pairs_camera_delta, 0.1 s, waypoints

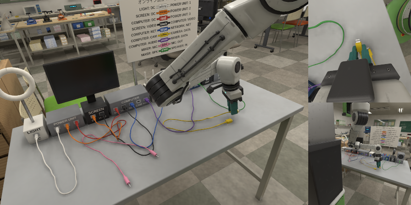R 361 36 894, 28 81 52, 9 52 -85, 16. Base. Camera 1371, -7 -85 -53

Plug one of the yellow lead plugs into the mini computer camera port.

position x=-60 y=-37 z=-11 rotation rx=-1.1 ry=-15.5 rz=-9.6 grip=-16 | base forward=+0 left=-1 turn_left=+0.0
